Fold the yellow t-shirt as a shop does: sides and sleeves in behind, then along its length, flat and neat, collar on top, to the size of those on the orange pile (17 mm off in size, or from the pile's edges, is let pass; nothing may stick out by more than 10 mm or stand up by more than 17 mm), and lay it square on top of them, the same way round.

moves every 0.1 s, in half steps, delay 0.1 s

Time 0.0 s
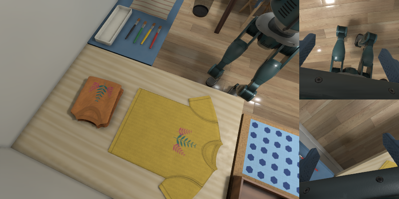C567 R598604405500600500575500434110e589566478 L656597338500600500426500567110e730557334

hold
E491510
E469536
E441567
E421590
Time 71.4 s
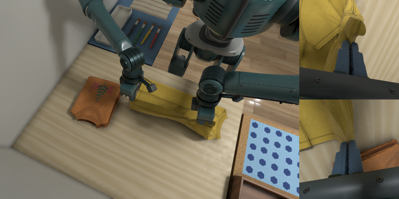C567 R486651312492597479464478410002e449578382 L554641287514595472475476406003e613562282

R506508515492500503500 L509512518493490510500
R506510515494500502500 L509514518493490510500
R505510514494500502500e498500511 L507516520493490510500
R505510514492500503500 L506516518493490510500
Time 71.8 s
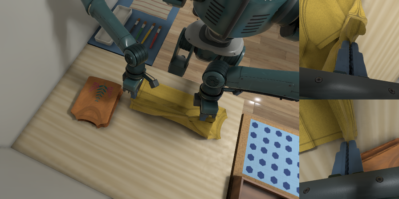C567 R488653315490596475464473411002e449580386 L555643290509594468483470406003e614562281

R507508512492500503500 L507516517493492510500
R505510514492500503500 L506516515494492512500
R505510514494500502500 L506516515495490511500
R507512512496500501500 L506518515495490511500
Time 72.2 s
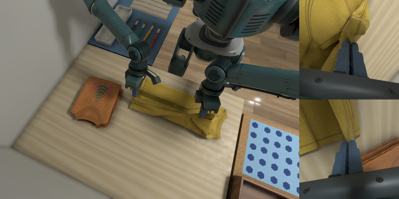C567 R489655318488594469465467413002e448580388 L557647294503593464493464407003e614563281

R505512511497500502500 L506520515497492512500
R504512512495500504500 L505520514497492512500
R505514514494500502500 L507520512497492512500
R504514512494500502500 L507520512497492512500
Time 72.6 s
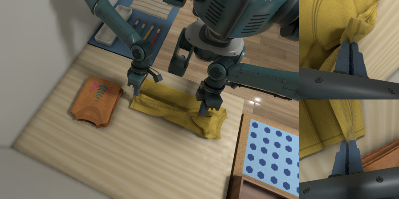C567 R490658321486593466465463414002e448582390 L558651297498592461503461408003e615566280

R505514511496500501500 L507522512497492512500
R504514509496500501500 L504522512495492511500
R503514508496500501500 L503522510497494510500
R503514508497500502500 L503522510498494511500
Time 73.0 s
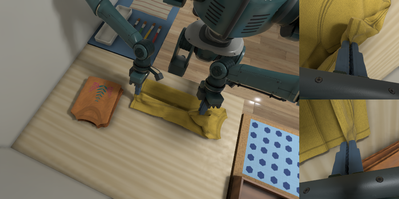C567 R491661323485592463466460415002e448584392 L559656300492591459511460409003e615570280

R503514508497500502500 L504522509498494511500
R503516508 L503524508499494508500
R503516508498500501500 L502524506499494508500e499520498
R502516506498500501500 L500524507500494510500e497516500
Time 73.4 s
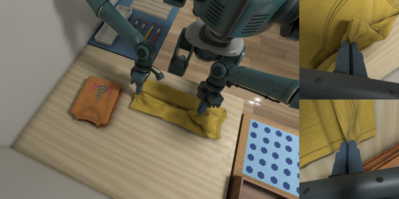C567 R491664325484591461466458416002e448586392 L560661302487590458518460410003e615575279

R501514504497500500500 L503522508500494510500e502520499
R501512502497500500500e500502497 L502518506500496507500
R501508502498500501500 L501512502499498506500
R500504500 L500508500500498503500
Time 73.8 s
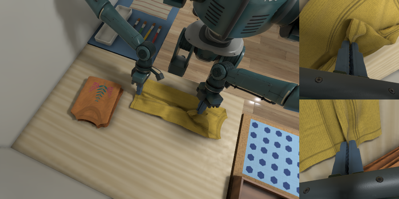C567 R492667325484590460466457416002e448587392 L560665303483589457524461411003e615580279

R501504502 L501506502
hold
R500500500 L500500500
hold
R500498500500500500520 L500500500498500501521
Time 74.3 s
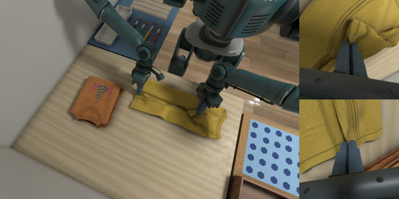C567 R492668326484590460467456416002e448587392 L560666303483589457524461411003e615581279

L500500500
R500500500 L500500500500500500500
hold
hold
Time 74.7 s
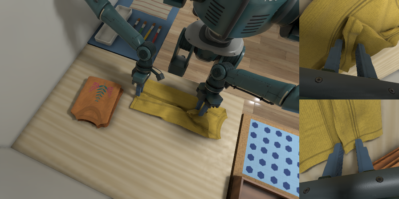C567 R492668326484590460467456416022e448587392 L561666303483588456524461411024e615581279

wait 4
R502498503 L499500508502500499500
R504496509503500498504 L497498520504500499500
R506490515508500497500 L494496529509500498500
R506482518512500496500 L492492533512498496500
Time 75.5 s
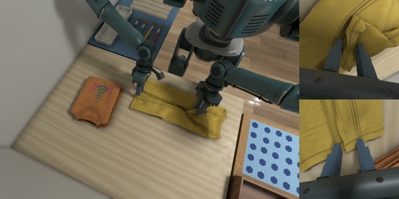C567 R492667327485591461466458416026e448587392 L560666306483589458524463410024e614581279

R505476516515500494500 L492482530515500494500
R503470515517500493500 L495474526517500493504
R501468512515498494500 L496468515517502493500
R499468506512494496505 L497466502515504494504
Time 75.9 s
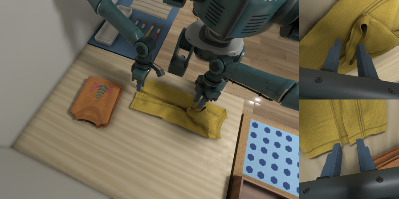C567 R494661330489595471465469412026e448584394 L559661312487594469523472407028e613580280

R496468501512494496500 L495464496512504493500
R494468499513494498500 L492464493512504493503e516470498
R493470498513494498500 L491462492514504492500e514468499
R494472499510494497504 L490462490514504495500
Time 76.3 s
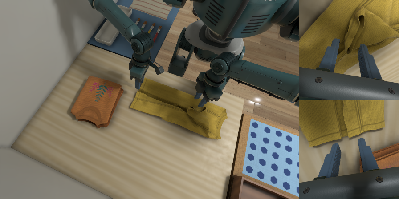C567 R493655331492598480468478408031e448581395 L557654311491597478519480404034e616574279

R494476499510494497500 L490468490514506495500
R493480500510494497500 L489472488511506495503
R493482500509494498500 L488474487506504495500
R493484500504494499500 L487476485505504496500
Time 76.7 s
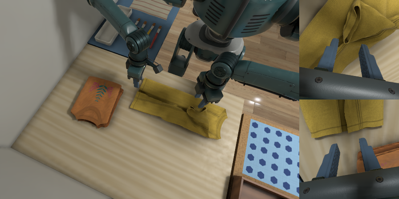C567 R491650331495599487472486405035e448578394 L555647309495599487514488402037e620570279

R493486500504492499500 L487476482503506498500
R491486502504492499503 L487476482504506499500
R491486502504492499500 L484476482504504499500
R490486503504492499500 L483478480503504498503
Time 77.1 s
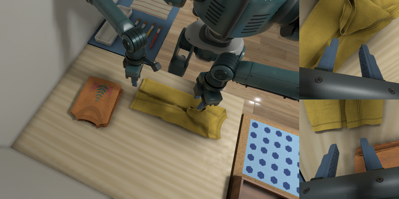C567 R490647331496599490477489403038e448577395 L553642306496599490510491401037e620568279

R490486503503492498500 L481478477503506498500
R491488504503492498500 L482480476503506498503
R491488504504494499500 L481480474503504498500
R490488503504494499503 L481482474503504498500
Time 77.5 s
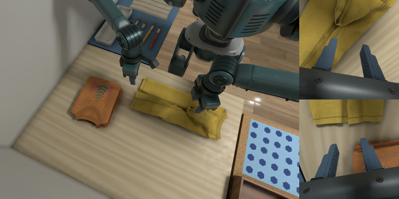C567 R488643332498600493483492402038e448576397 L549637300497600494506494400041e620566279

R488490504504492499500 L480484473504506499500
R486492505503492500500 L479484471
R489492505504492499500 L478484469502504499500
R489492505504492499500 L476486468503506498503
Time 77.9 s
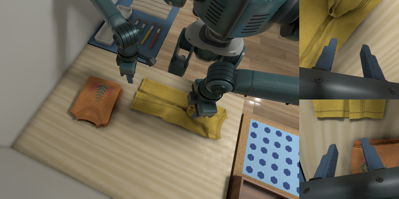C567 R485641333499600495488495401041e448576399 L544633294498600496503496400041e618566280

R488494507504492499500 L474488467503506498500
R486496508504494499503 L475490466503504498500
R488498507502494499500 L478492469502504499500
R491498504502494499500 L481494474503504500500
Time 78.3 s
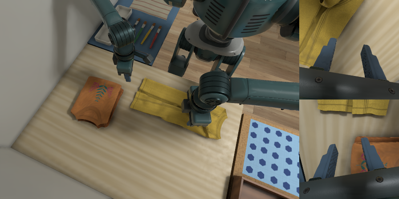C567 R482640334500600498494498400044e448576401 L539631287500600499499499400044e614567280

R492500503503496500500 L486496481
R494500502503498500500 L489498485502502499500
hold
hold
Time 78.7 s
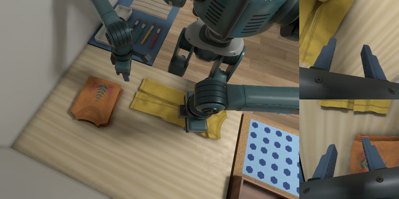C567 R481640335500600500497500400044e448576402 L536630283500600500497500400044e611568281

L500500500
hold
L501500502
L510504507500498500500
L521508515500496500500
